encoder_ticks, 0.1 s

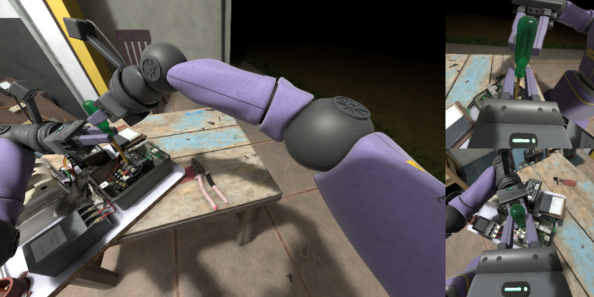R joints 121 -1 -81 65 107 -42 -14, 495 207 786, 19 85 -50, 97 -23 -1, 20. L joints 83 39 -16 40 128 -110 102, 498 220 740, 0 -100 1, -100 0 -1, 17. Torso joints 15. Camera 225 -5 934, 73 -6 -68, -8 -100 0
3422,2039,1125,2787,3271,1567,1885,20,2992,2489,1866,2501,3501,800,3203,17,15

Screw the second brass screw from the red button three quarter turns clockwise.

3421,2039,1125,2786,3272,1567,1885,0,2991,2491,1864,2503,3498,799,3201,30,15
